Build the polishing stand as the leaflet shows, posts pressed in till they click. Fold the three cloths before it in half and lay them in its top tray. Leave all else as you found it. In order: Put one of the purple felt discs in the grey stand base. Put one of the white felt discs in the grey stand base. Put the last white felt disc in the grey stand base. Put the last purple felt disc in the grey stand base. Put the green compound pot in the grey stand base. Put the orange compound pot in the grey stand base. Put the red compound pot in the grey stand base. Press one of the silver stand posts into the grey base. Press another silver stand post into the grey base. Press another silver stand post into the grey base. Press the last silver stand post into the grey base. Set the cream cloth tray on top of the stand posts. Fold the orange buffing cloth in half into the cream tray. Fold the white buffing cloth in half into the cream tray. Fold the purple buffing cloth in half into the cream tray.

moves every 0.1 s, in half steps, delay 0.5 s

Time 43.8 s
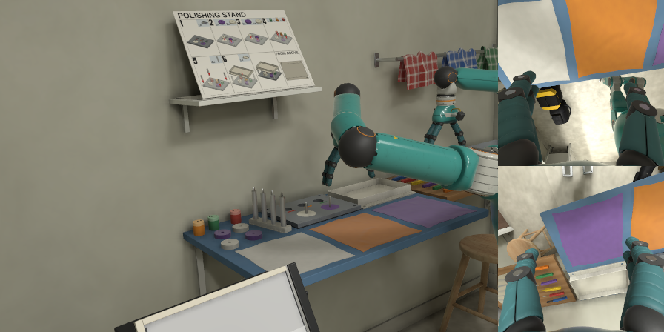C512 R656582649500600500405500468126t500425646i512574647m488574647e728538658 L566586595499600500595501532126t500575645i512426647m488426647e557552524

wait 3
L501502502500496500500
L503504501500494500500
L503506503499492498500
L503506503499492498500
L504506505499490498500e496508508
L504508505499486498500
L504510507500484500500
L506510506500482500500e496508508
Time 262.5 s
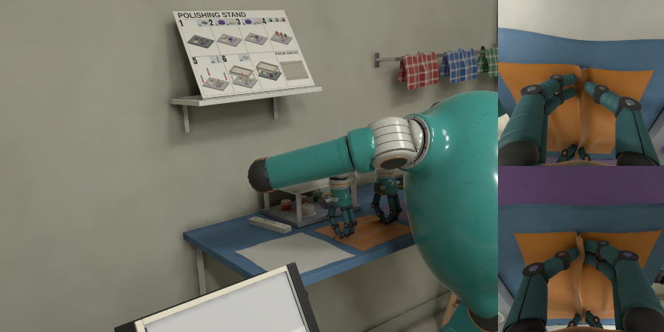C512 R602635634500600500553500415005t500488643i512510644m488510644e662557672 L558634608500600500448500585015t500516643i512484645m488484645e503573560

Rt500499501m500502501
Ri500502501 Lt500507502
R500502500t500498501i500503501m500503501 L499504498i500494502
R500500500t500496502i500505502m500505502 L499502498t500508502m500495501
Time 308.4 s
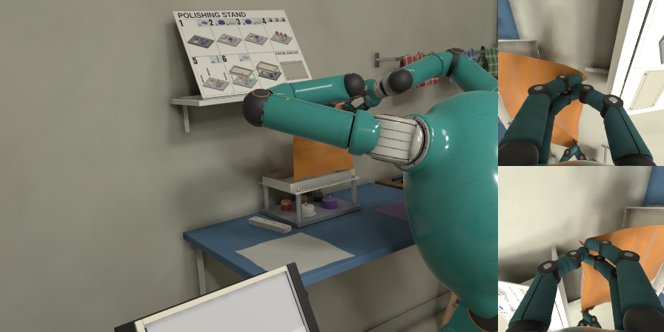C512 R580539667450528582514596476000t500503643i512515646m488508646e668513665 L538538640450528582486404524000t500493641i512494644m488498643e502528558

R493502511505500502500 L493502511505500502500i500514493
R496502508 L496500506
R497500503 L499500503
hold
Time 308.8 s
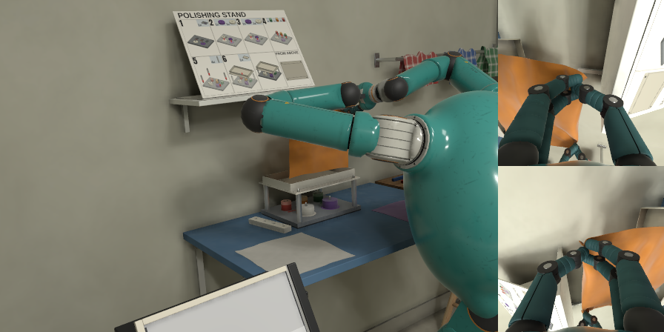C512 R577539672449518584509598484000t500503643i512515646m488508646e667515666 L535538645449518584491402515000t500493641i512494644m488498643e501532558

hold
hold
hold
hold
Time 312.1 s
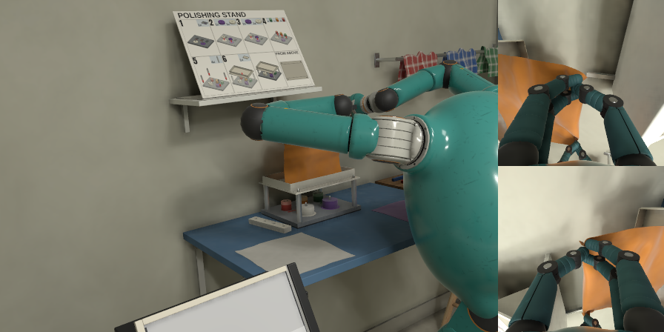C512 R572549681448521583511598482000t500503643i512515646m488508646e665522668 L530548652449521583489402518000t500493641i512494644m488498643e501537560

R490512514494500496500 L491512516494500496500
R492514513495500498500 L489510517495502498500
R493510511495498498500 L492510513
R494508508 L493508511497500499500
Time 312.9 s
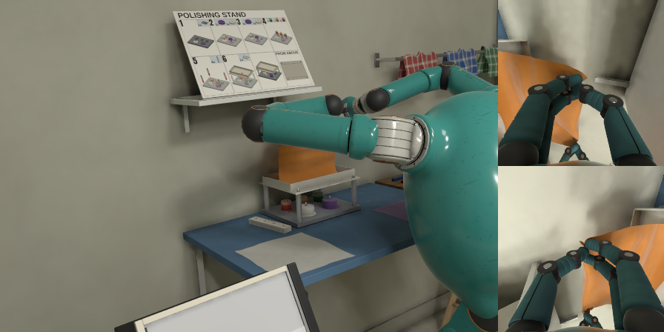C512 R568554687450529581515596475000t500503643i512515646m488508646e664524669 L526553660450529582485404525000t500493641i512494644m488498643e501539561

hold
hold
hold
hold
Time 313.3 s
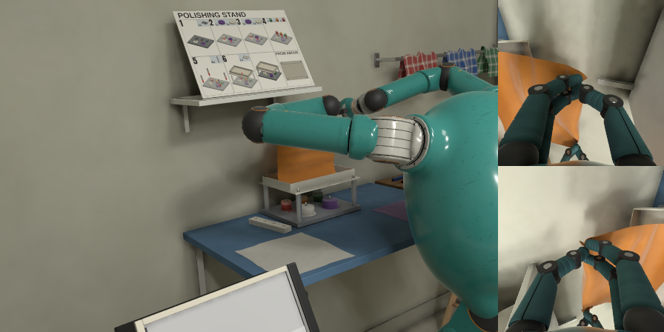C512 R567555689450532580517595473000t500503643i512515646m488508646e664524669 L525555662450532581484405527000t500493641i512494644m488498643e502539562

hold
R501498497 L501498497
R503496497501500502500 L502496495503500501500
R504492494503502503500 L504492492
R505490490 L507490489503500501500
R506486487505500502500 L507486485505500502500
R508486487505500502500 L509486482505500502500
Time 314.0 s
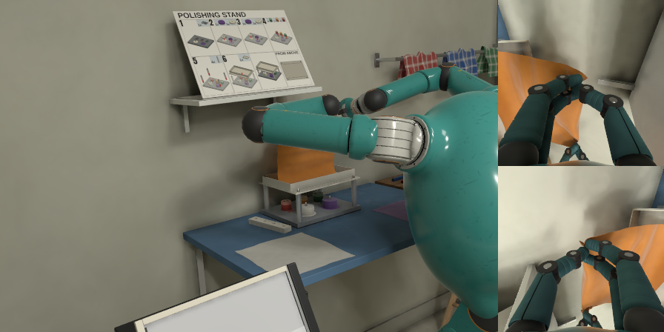C512 R567555689450532580517595473000t500503643i512515646m488508646e664524669 L525554662451532581484405527000t500493641i512494644m488498643e502539562

R510486486505500502500 L509486484505498502500e501488497
R510484486506500504500 L511486483506498504500
R509486489506500504500 L511486483506500504500
R508488487505500502500 L511486482505500502500
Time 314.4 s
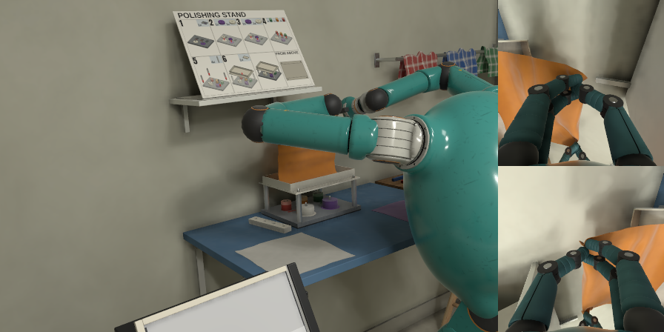C512 R568553687450529581515596475000t500503643i512515646m488508646e664524669 L526553660450529582485404525000t500493641i512494644m488498643e501539561

R510486486505502502500 L511486482505500502500
R509488484503502503500 L513488481505500502500
R509492484503500503500 L513492481
R509494484 L512492479503500501500
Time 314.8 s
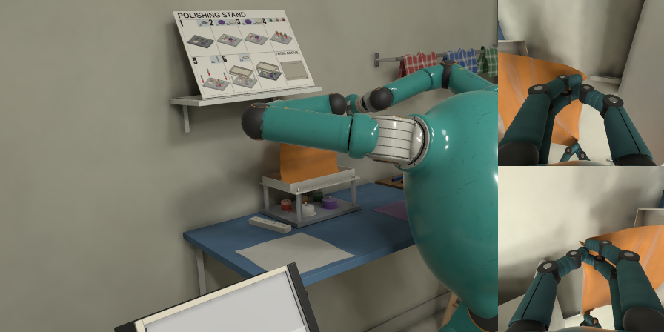C512 R570550684449525582513597479000t500503643i512515646m488508646e665522668 L528549656449525582487403521000t500493641i512494644m488498643e501537560

R510494486503500501500 L512494479503500501500
R510494486503500501500 L512496479503500503500
R508496487503500501500 L513496481
R508496487503502501500 L513496481503500501500
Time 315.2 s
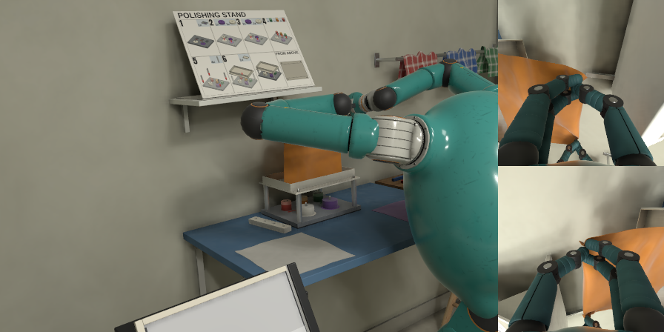C512 R572547681449521583510598482000t500503643i512515646m488508646e665521668 L531547652449521583489402518000t500493641i512494644m488498643e501537559

R506498487503500501500 L509498484
R505498490 L508500487
R504502494 L506500492
R502502495 L503502497
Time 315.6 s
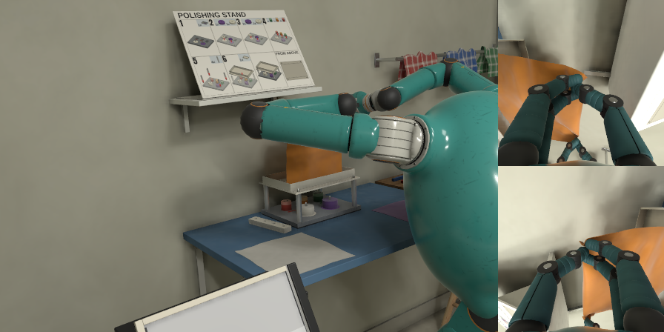C512 R574546678449519584510598484000t500503643i512515646m488508646e666521668 L533545647449518584491402516000t500493641i512494644m488498643e501536559

hold
hold
hold
R499502503 L500502500
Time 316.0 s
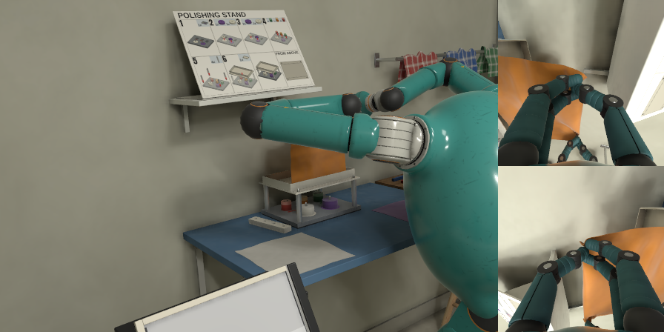C512 R575546675448517584509599485000t500503643i512515646m488508646e665520667 L536545644449517584491402515000t500493641i512494644m488498643e501536559

R498506505 L499504503
R496510506 L496508506
R496512508497500499500 L494510508498498501500e501498504
R495514510 L494512513497498499500
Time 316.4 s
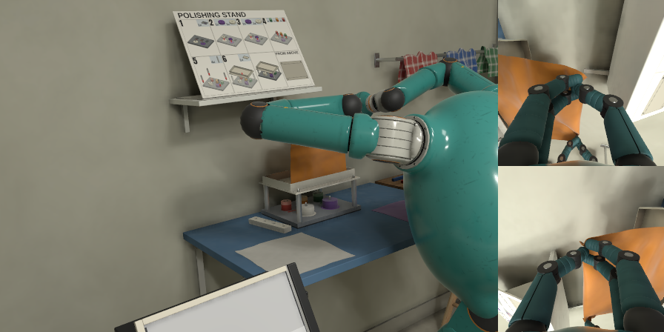C512 R576546675448517584509598485000t500503643i512515646m488508646e665520667 L536545644449517584491402515000t500493641i512494644m488498643e501536559

R494514513497500497500 L493514515497500497500
R492514513495500498500 L491516516495500498500
R491512511495500498500 L488512515495500498500
R491512511495500498500 L489512517495500498500
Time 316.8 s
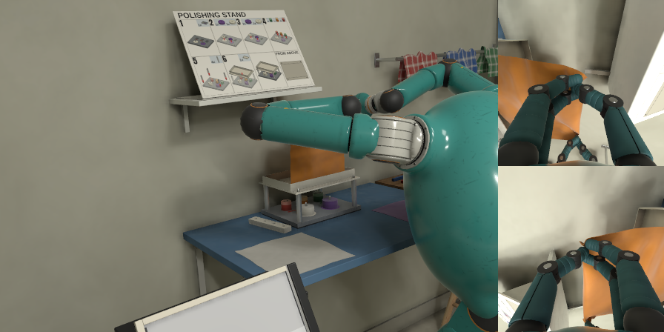C512 R575548676449518584509598484000t500503643i512515646m488508646e665521668 L535547645448518584491402515000t500493641i512494644m488498643e501537559

R491512511494500496500 L491512516495500498500
R493512511494500496500 L491514516494502496500
R494512513495500498500 L491512516494502496500
R492514513495500498500 L489512517495500498500
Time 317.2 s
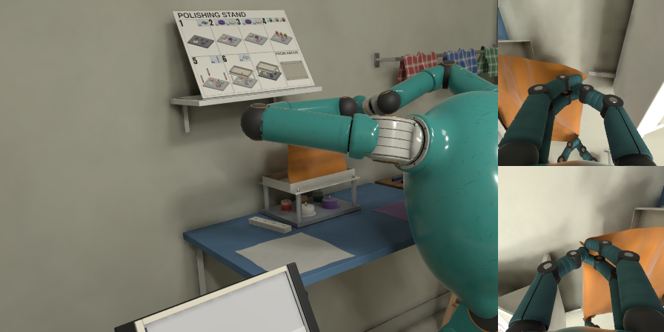C512 R574550678449521583510598482000t500503643i512515646m488508646e665523668 L533550648448521583489402518000t500493641i512494644m488498643e501537560

R491514511495500498500 L491512516495500498500
R493512511497500497500e497498499 L491514516497500497500
R493512511497500497500 L493512515497500497500
R493512511495500498500 L490514514495500498500
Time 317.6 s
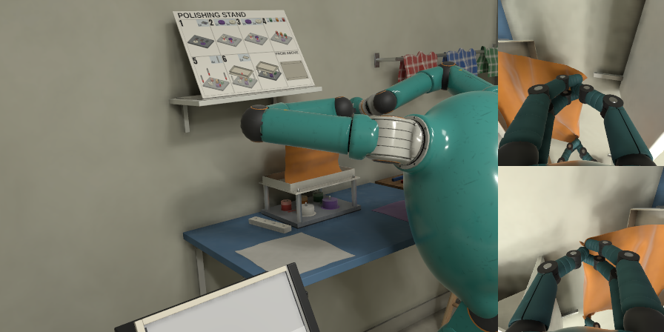C512 R572553681450526583513597478000t500503643i512515646m488508646e665524668 L531552651449526582487403522000t500493641i512494644m488498643e501538560

R494516513494500496500 L490516514495500498500
R491514511494498496500 L491514516495500498500
R493512511495500498500 L492514513495500498500
R494510508497500499500 L493510511497500497500
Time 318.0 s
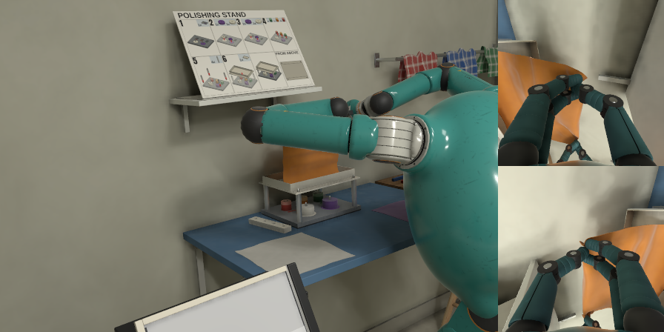C512 R570556683450529582515596475000t500503643i512515646m488508646e664524669 L529555655450529581485404525000t500493641i512494644m488498643e501540560

R496508506497500499500 L494508508497500497500
R498506505497500499500 L496504508
R499504503 L499504504
hold
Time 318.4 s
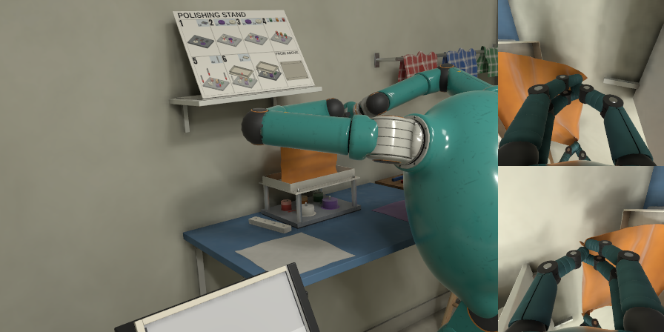C512 R569559686451534580518594471000t500503643i512515646m488508646e664525669 L527558658450533580483406528000t500493641i512494644m488498643e501541561

hold
R500500500
hold
hold
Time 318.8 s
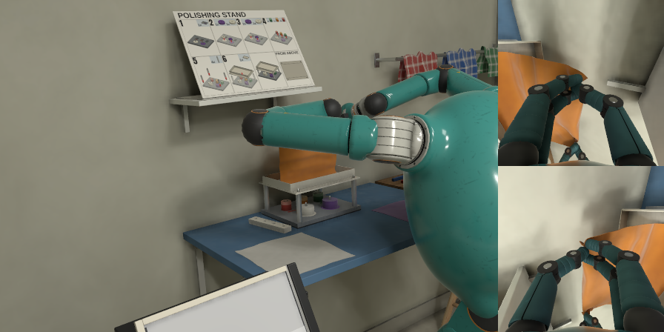C512 R568561687451536580518593470000t500503643i512515646m488508646e663526669 L526560660451536579481407530000t500493641i512494644m488498643e501541562

hold
R499502503499500498500 L497502503e500492500
R496504506 L496504506497500499500
R494508508497500499500 L494510508
R491512511497500499500 L492510513497500499500
R491518516495500498500 L489518517495500498500
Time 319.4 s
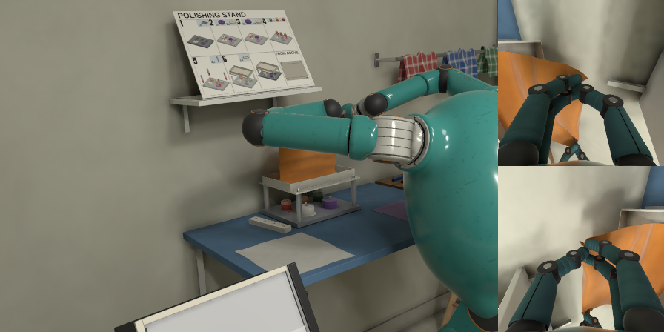C512 R568561687451536580518593470000t500503643i512515646m488508646e663526669 L526560660451536579481407530000t500493641i512494644m488498643e501542562

R489520518 L487520519
R487520519495500498500 L487520519495500498500
R487522519495498498500 L487520519495502498500
R489520518495498498500 L487518519497502497500
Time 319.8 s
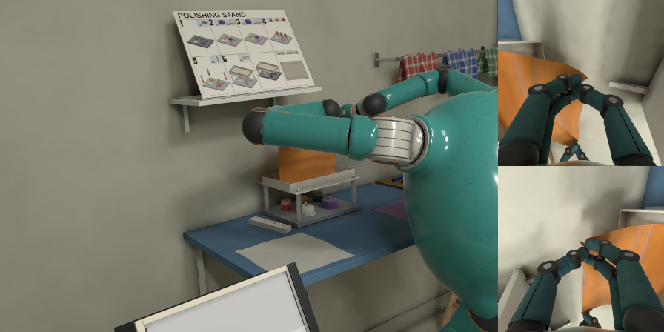C512 R567562688452537579519593469000t500503643i512515646m488508646e663527669 L525561661451537579481407531000t500493641i512494644m488498643e501541562

R489522518497500497500 L487520519497500497500
R487520517497500497500 L487520519495500498500
R487520519494500496500 L487522519495500498500
R489520518494500496500 L489522518495500498500
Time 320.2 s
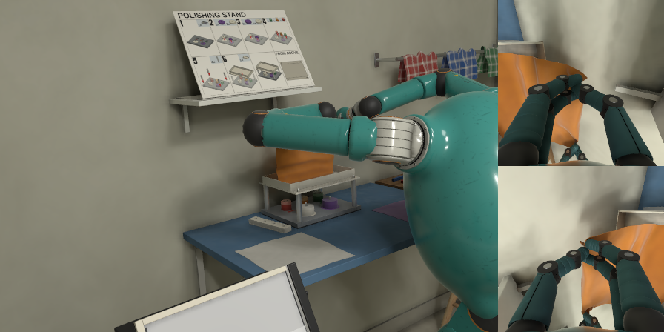C512 R565567693452541578521591465000t500503643i512515646m488508646e662530670 L522566665452541578479409535000t500493641i512494644m488498643e502543564

R489522517495500498500 L489522517494500496500
R489522518495500498500 L489522517494500496500
R489520518494500496500e489502498 L489520517495500498500
R489522517492500496500 L489522517494500496500
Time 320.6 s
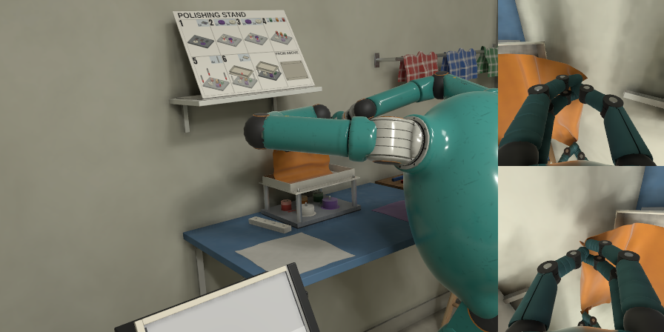C512 R562571696453544577523590463000t500503643i512515646m488508646e660531670 L520569669453544577477410537000t500493641i512494644m488498643e502544565

R491522511492500496500 L491522511492500494500
R500518500489500493500 L500518500487500494500
R508510487484498491500 L506508487485500493500e503482501
R514504478483500489500 L512502479484500491500
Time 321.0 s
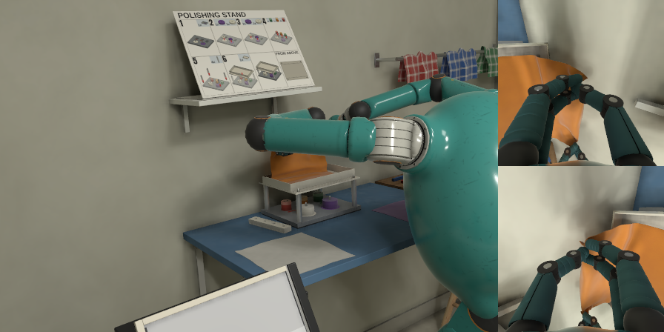C512 R560575700454548575525588459000t500503643i512515646m488508646e658534670 L517574673454548575475412541000t500493641i512494644m488498643e503546567

R515502476484500491500 L512502475484500491500
R512508475484500491500 L512508475483500489500
R513508477483500489500 L512506475483500489500
R513512477481500487500 L511510477482500489500
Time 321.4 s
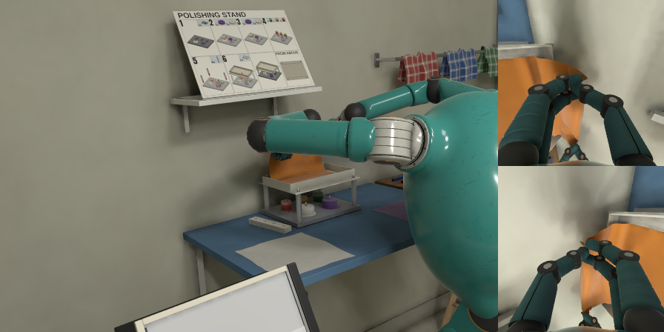C512 R559580702456554572529584454000t500503643i512515646m488508646e656534670 L516579675456555571472416547000t500493641i512494644m488498643e504547569

R512514479481500487500 L512514479481500487500
R511516482481500487500 L513518481481500487500
R511518482481500487500 L510518480479500488500
R511518482481500487500 L509518482479500488500
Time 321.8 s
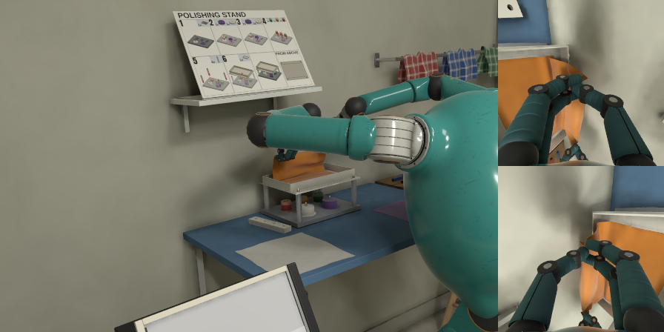C512 R562582697460566564534575444000t500503643i512515646m488508646e657532669 L518580670460566564466424556000t500493641i512494644m488497643e504544569

R511520482481500487500 L509520482481500487500
R509522484481500487500 L509522484481500487500
R508524487479500488500 L506524485479500488500
R506522487482500489500 L506522487482500489500
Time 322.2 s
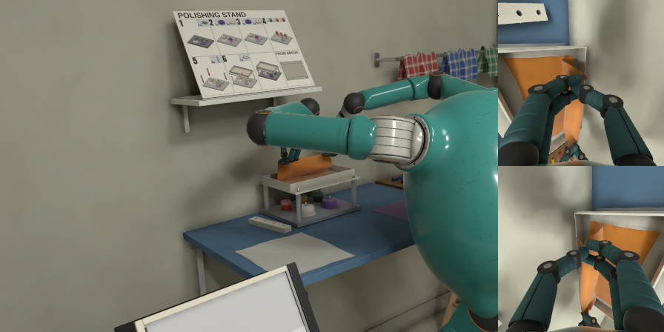C512 R564585692467577554541564434000t500503643i512515646m488508646e657531669 L521583665467577555460436565000t500493641i512494644m488497643e504543569

R507522489482500489500 L506522487482500489500
R506518492486500490500 L505518490484500491500
R504516492489500491500 L504516492487500494500
R502512493492500494500 L502512495492500496500
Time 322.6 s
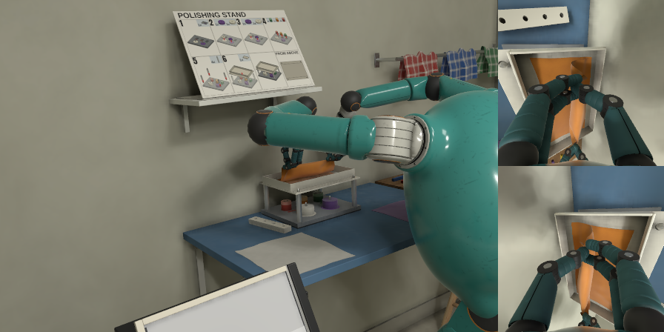C512 R567589688474587542546550426000t500503643i512515646m488508646e655532669 L523588661474587543455450574000t500493641i512494644m488497643e505543570

R503508497495500498500 L501508497495500498500
R502502499497500499500 L501504497
hold
hold
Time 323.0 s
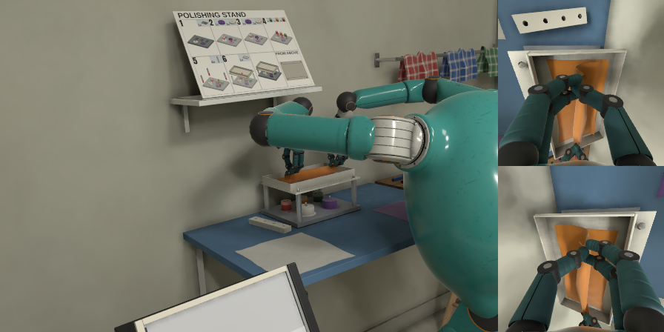C512 R568594686481593531549536421000t500503643i512514646m488508646e653535669 L525593658481593531451464580000t500493641i512494644m488497643e506544572

hold
Ri500495498
hold
hold
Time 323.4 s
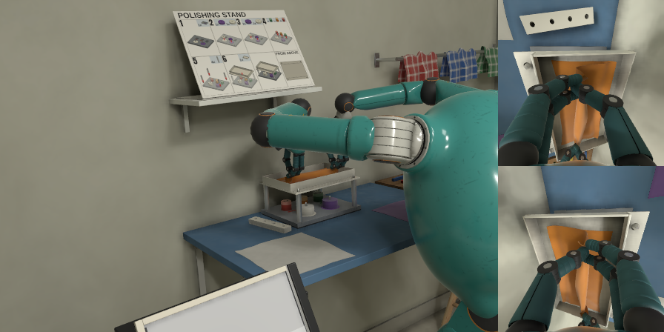C512 R569596684484595526550531419000t500503643i512514646m488508646e652536669 L525595657483595527451469581000t500493641i512494644m488497643e507545573

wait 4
R500502500
R501502497503500501500 L501502497502500499500
R504504492505500502500 L504504492504500501500
R506506492505500502500 L505504490505500502500
R505508490506500504500 L507506489505500502500
R507508489506500504500e511494502 L505506490505500502500
R505506490505500502500 L505506490505500502500
R504502492505500502500 L503506490505500502500
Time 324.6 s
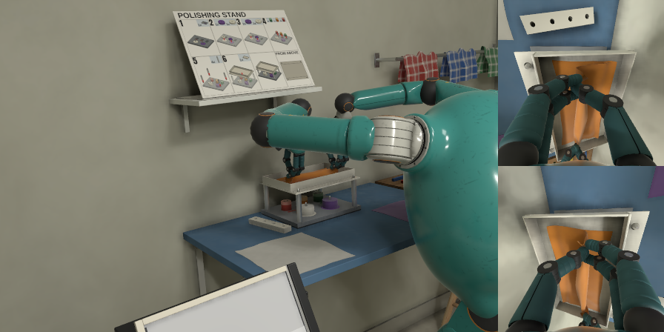C512 R569596684483595527550532419000t500503643i512514646m488508646e652536669 L525595657483595527451468581000t500493641i512494644m488497643e507545573

R502504495 L502504493e495494491
R504504499 L501502497
hold
R500498500501500502500
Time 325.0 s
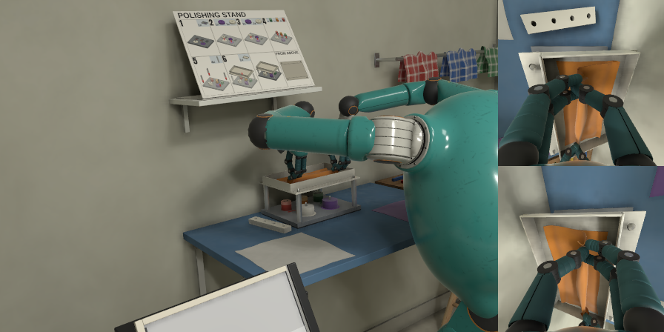C512 R570598682481593531549537421000t500503643i512514646m488508646e655535669 L527596654481593531451464579000t500493641i512494644m488497643e505546570

hold
hold
hold
R500498500 L500498500501498502500
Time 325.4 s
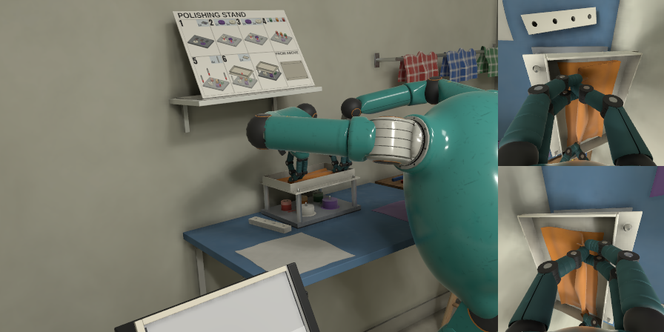C512 R570598681480592533549539422000t500504643i512513645m488508646e655535670 L527597653480592533452462579000t500493641i512494644m488497643e504545569

R502496499t500501499i500497500m500496499 L499496498t500488491i500512494m500510495
R502494499t500490502i500500501m500502500 L501494497t500505500i500502499m500499500
R499494498499502498500t500486502i500499501 L502494499t500515504i500498502m500495503
R499494498t500482502i500507501m500510501 L500494500t500522504i500487503m500484504
R500496500t500484502 L500494500t500525505i500485503m500482504
